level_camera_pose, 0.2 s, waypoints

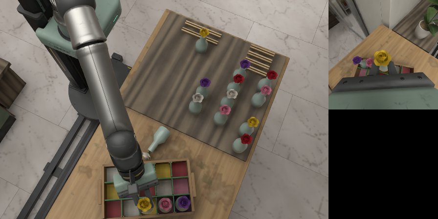R -56 894 31, 23 74 -63, -94 0 -34, 21. Base. Camera 1946, 0 94 33, 100 0 0
R486723258523574437406500466021 B500500500

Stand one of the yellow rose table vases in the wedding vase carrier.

R486732258522574437406500467000
